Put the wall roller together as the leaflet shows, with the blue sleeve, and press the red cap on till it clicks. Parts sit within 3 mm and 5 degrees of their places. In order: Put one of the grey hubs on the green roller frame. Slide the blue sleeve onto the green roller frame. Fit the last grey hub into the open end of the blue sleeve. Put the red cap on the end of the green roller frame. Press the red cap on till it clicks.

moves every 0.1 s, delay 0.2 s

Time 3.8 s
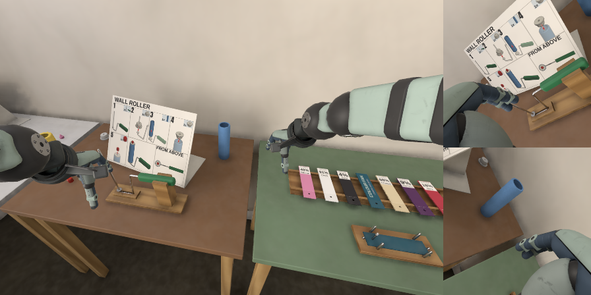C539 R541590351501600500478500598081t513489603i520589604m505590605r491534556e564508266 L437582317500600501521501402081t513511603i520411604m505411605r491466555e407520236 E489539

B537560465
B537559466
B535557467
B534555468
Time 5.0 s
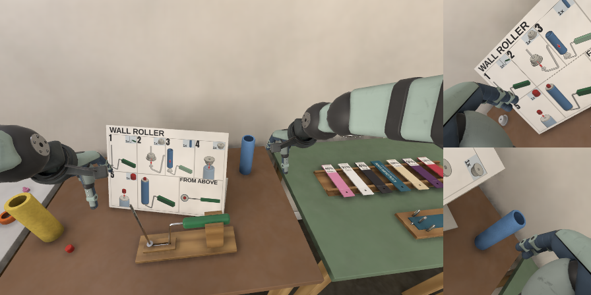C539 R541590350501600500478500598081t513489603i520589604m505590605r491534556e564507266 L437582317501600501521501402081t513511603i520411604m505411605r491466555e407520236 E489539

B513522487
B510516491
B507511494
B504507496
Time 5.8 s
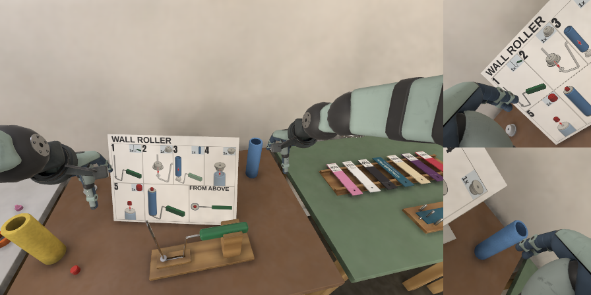C540 R541590350501600500478500598081t513489603i520589604m505590605r491534556e564507266 L437581317500600501521501402081t513511603i520411604m505411605r491466555e407520236 E489539

hold
hold
hold
hold
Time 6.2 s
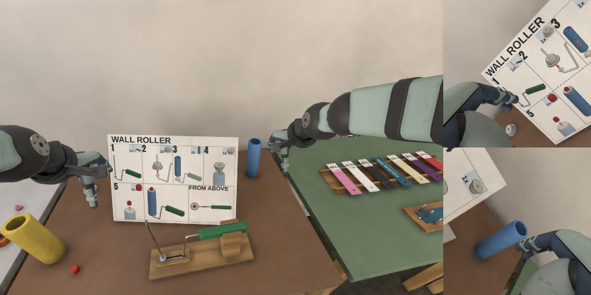C539 R540590350500600500478500598081t513489603i520589604m505590605r491534556e563507266 L437581317500600501521501402081t513511603i520411604m505411605r491466555e407520236 E489539

L493504504501497499500t500497501i500505501m500503500
L483510511502494497500t500494501i500509501m500506500
L474516518504491496500t500491501i500511501m500509500
L468519521505488495500t500490500i500505500m500510500
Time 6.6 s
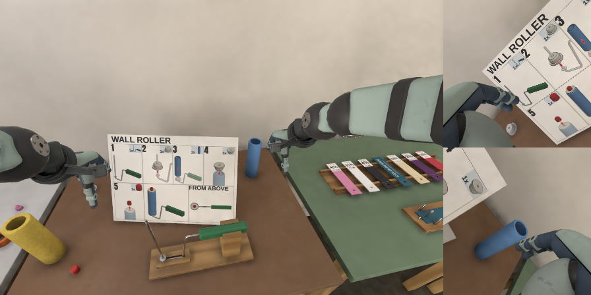C539 R540590351500600500478500598081t513489603i520589604m505590605r491534556e563507266 L434583319502600502524501403081t513509604i520414605m505412605r491466555e406521237 E489539

L467519522506486494500t500495500i500504500m500505500
L467519521506485495500t500496500i500503500m500505500
L469518520506485495500t500495500i500502500
L470517519507485494500t500484500i500506500m500507499r500500498
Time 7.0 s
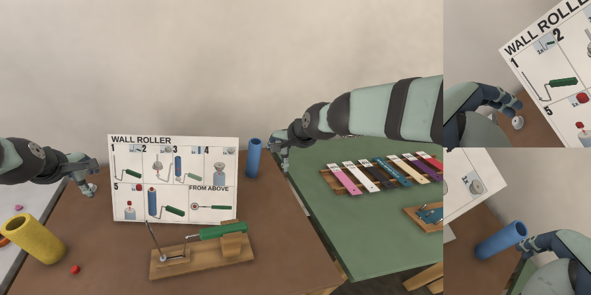C539 R541590350501600500478500598081t513489603i520589604m505590605r491534556e564507266 L421591329509599510543505410064t513499604i520423605m505422605r491466555e401527240 E489539

L471516518507485495500t500499500i500501500m500502500r501500500
L470516518506484495500t500503500r500500501
L471516517506485495500r500500501
L473516517507485495500m500499500
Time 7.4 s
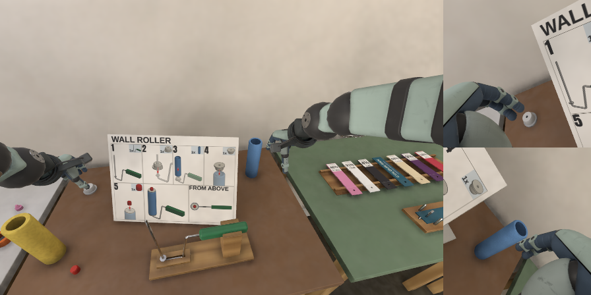C539 R541590350500600500478500598081t513489603i520589604m505590605r491534556e564507266 L407599338513597522563509423052t513491605i520427606m505427605r492466555e397533245 E489539

L473516516506484495500
L474517516506485495500
L474518517506485495500
L474519517506485495500
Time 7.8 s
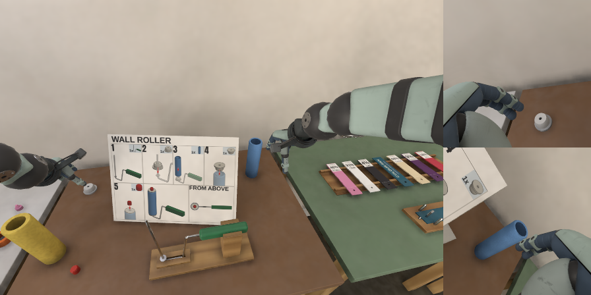C539 R541590350500600500478500598081t513489603i520589604m505590605r491534556e564507266 L394607346515593534580509441058t513496605i520426606m505426605r492466555e396539251 E489539

L475521517506484495500
L476522516507484496500
L479524516506485496500
L481527517506485495500
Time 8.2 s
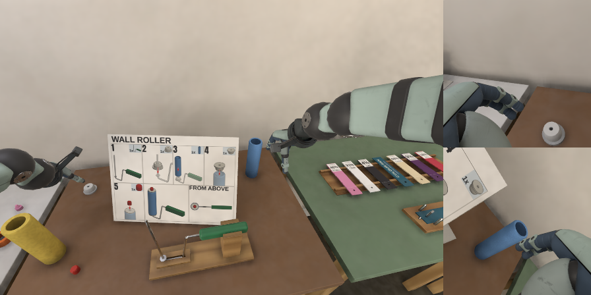C540 R541590350501600500478500598081t513489603i520589604m505590605r491534556e564507266 L382616354513588545592506462058t513496605i520426606m505425605r492466555e397546259 E489539

L485529516506485496500
L490531514505486497500
L496526510504491498500
L500519506502496499500
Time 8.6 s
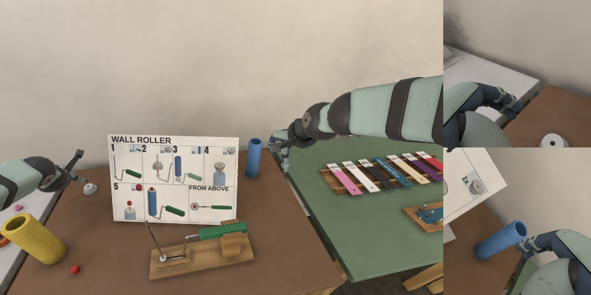C540 R541590350501600500478500598081t513489603i520589604m505590605r491534556e564507266 L373629362507583555599501485058t513496605i520426606m505425605r492466555e400557269 E489539

L501510502
hold
L501499498
hold
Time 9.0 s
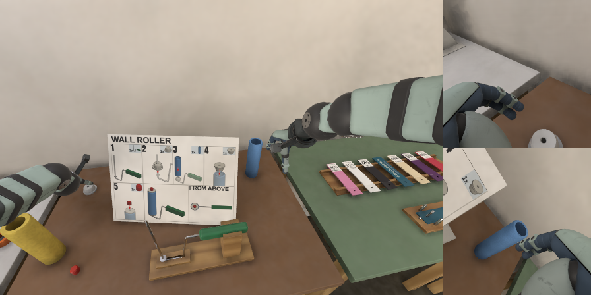C540 R541590350501600500478500598081t513489603i520589604m505590605r491534556e564507265 L373636365505582557600500491058t513496605i520426606m505425605r492466555e404565275 E489539

L500500499t500499500i500501500m500502500
L498507503i500499500m500501500
L496515507t500489500i500505500m500505500r500500499
L496521508t500499500i500501500m500501500r500500501
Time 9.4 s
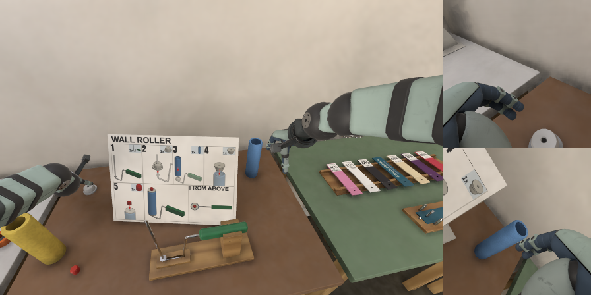C540 R541590350500600500478500598081t513489603i520589604m505590605r491534556e564507265 L372637365505582557600500491057t513496605i520426606m505426605r492466555e403565275 E489539

L497523508t500499500m500501500r500500501
L499519506i500501500m500501500
L500513504m500501500
L501507501r500500499
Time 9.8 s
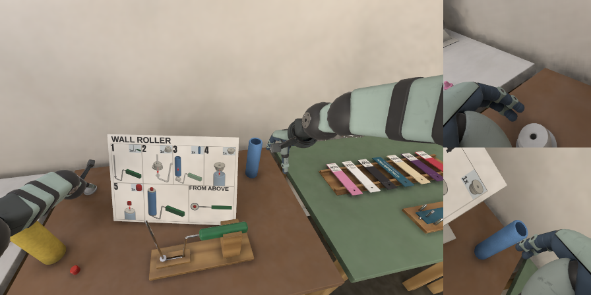C540 R541590350500600500478500598081t513489603i520589604m505590605r491534556e564507265 L371647369505582557600500491052t513492605i520427606m505428605r492466556e407574279 E489539

hold
hold
hold
hold
L501498498
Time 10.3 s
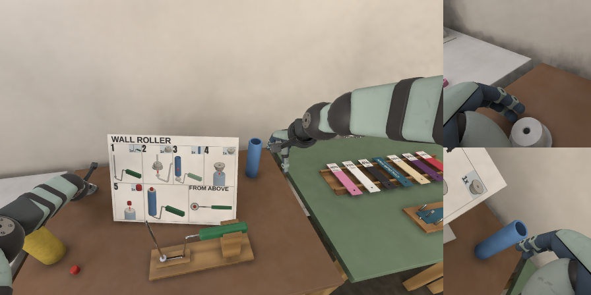C540 R541590350500600500478500598081t513489603i520589604m505590605r491534556e564507265 L370649370505582557600500491051t513492605i520429606m505429605r492466555e409578281 E489539

hold
L501498498
L501498498
hold
hold
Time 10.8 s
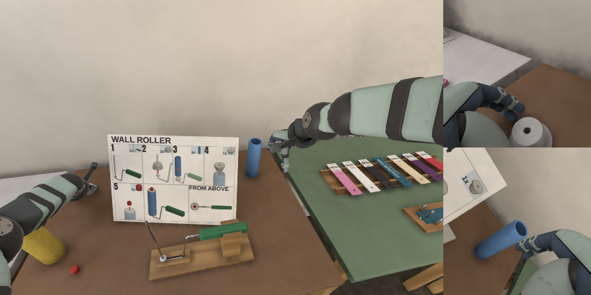C540 R541590350500600500478500598081t513489603i520589604m505590605r491534556e564507265 L371649370505582557600500491051t513492605i520429606m505429605r492466555e409577281 E489539

Lt500498500i500503500m500503500
Lt500494500i500506500m500507500
Lt500491500i500509500m500510500
Lt500489500i500510500m500511500
Lt500490500i500506500m500505500
